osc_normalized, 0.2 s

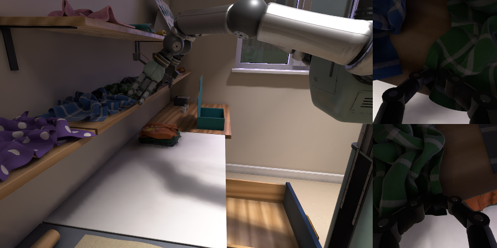R 767 -170 1098, 57 -13 -81, -23 -97 -1, 0, tips 0 -12 145, 23 103 129, 0 6 147, -23 103 129. L 777 9 1099, 57 15 -81, 25 -97 0, 0, tips 0 12 146, 23 -103 129, 0 -6 148, -23 -101 131. Base. Camera 445 797 1268, 16 -93 -32, -98 -18 2

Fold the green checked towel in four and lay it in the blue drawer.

[0.001, 0.006, 0.001, 0.000, 0.000, 0.000, 1.00, 0.000, 0.014, -0.001, 0.000, 0.000, 0.000, 0.000, -0.017, -0.001, 0.000, 0.000, 0.000, 0.001, -0.003, 0.001, 0.000, 0.000, 0.000, 1.00, 0.000, -0.025, -0.010, 0.000, 0.006, 0.006, 0.000, 0.037, -0.022, 0.000, 0.000, 0.000, 0.000, 0.000, 0.000]
